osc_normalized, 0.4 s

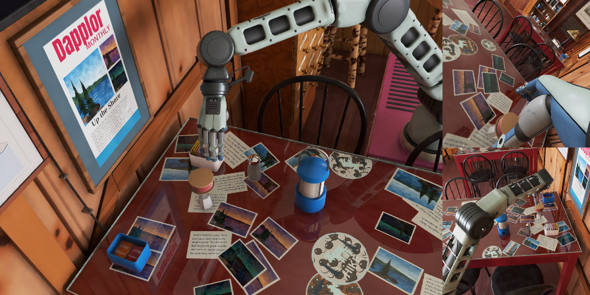R 802 -594 986, 0 -1 -100, 97 25 -1, 81, tips 13 -10 103, 18 87 105, 3 89 105, -10 90 102, -23 85 87. Camera 1398 -276 1649, -62 -33 -71, -38 92 -9

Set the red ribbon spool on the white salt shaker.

done
